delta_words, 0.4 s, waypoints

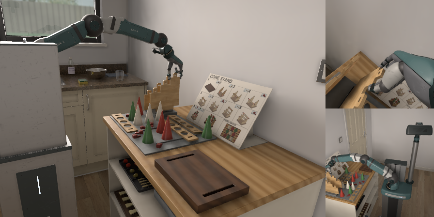R 83 238 1346, 1 100 1, 87 -1 48, 39, tips 15 8 125, 15 81 125, 6 44 67. Base. Camera 473, 1 31 95, 100 -4 0

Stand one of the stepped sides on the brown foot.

R left 52 up 72 near 25 tipleft 1 close 15t502533494i504468492m500500496 B500500500
